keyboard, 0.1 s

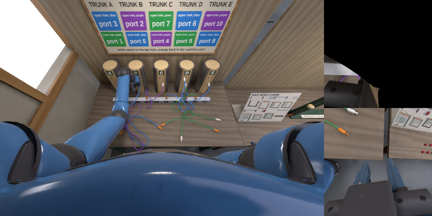R 549 645 113, 22 84 50, 91 -36 20, 36. L -196 727 614, 24 90 36, 97 -26 1, 15. Base. Head 0 62. Camera 1738, 0 88 47, 100 0 0

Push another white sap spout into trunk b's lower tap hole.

L> z15
